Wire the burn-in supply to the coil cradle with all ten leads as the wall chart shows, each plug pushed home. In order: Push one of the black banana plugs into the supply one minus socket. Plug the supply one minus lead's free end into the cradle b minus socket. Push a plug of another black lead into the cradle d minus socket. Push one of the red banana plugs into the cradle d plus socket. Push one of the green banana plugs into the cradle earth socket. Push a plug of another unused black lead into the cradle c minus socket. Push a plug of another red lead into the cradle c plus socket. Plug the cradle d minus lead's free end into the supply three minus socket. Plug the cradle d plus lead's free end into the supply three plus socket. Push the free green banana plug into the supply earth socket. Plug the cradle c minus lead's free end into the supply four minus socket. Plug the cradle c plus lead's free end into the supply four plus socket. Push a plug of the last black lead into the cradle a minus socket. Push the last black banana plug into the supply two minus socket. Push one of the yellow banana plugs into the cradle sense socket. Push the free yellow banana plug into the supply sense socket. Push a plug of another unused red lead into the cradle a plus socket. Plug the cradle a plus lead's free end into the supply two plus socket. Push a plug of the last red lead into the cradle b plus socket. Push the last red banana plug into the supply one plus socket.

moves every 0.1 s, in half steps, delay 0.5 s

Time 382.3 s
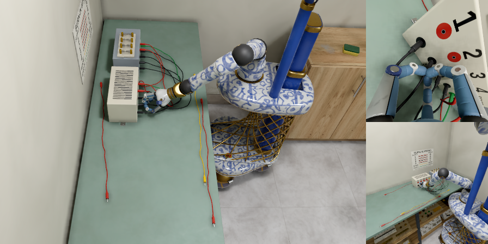C549 R480838563415552494468457585001t500491633i505503629m492506634e588746560

R509498504t500499497i503502499m502497494
Rt500491499i511506502m492503498
Rt500490499i511507503m490504499
Rt500491500
Rt500497501m496502501
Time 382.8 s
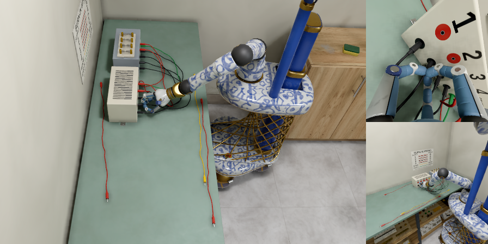C549 R479838563414551494468457585001t500491634i505503630m492506634e588746560

hold
hold
R517482501501500490500
R534462503500500481500
R550446510502502476500t500500499
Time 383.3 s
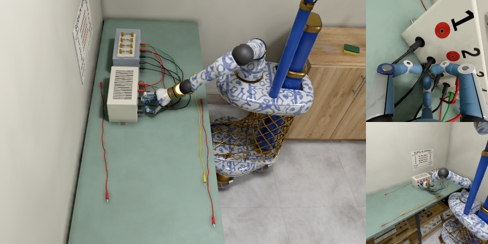C549 R480838563414551494469457585022t500480632i516509632m484510632e588746560

R557444517502506473500
R554448528501518478500
R546456538501532486500
R544466541500540488500
R546474545499540491500
R546486549499540494500
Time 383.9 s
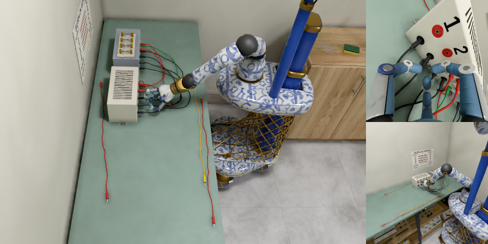C549 R487831564420560495465460585023t500481633i516509632m483510633e593734566

R547498551499542494500e549532466
R547508551500542493500e536534467
R547514551500540493500
R547518551499540494500
R545518552499540494500
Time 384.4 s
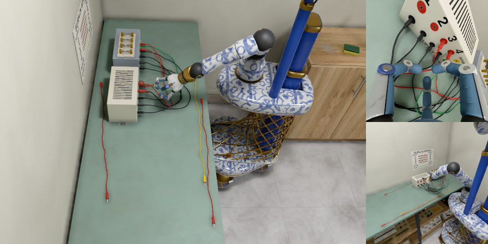C549 R500821575431571514482465592023t500481632i516510633m483510633e610729566

R547516551497540495500
R547516551497542495500
R545518552496540493500
R544518553496540493500
R545516552495540496500
